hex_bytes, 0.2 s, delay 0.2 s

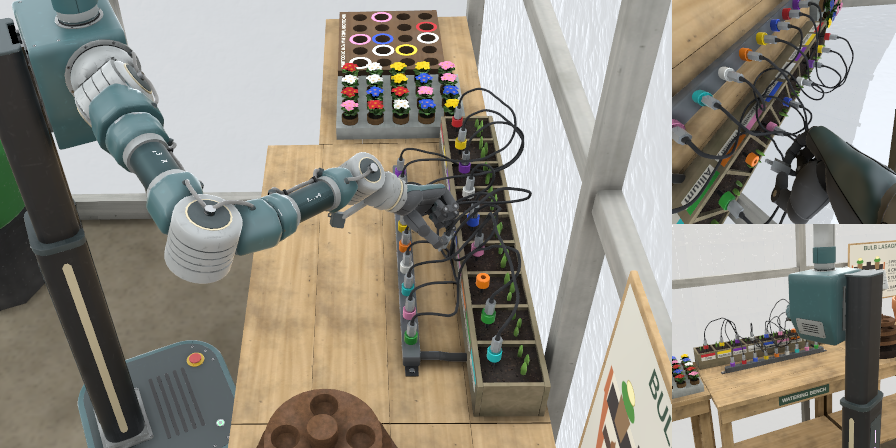R 174 999 1055, 68 56 -48, 42 24 87, 2, tips 19 34 105, 18 58 107, 7 45 63, -10 43 56, -22 42 51. Base. Camera 1192, -2 67 74, 100 3 0

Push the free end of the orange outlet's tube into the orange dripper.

7E68098BB85370F8C1FFF7F37F28027F380F802800800800800800800800800800800800800
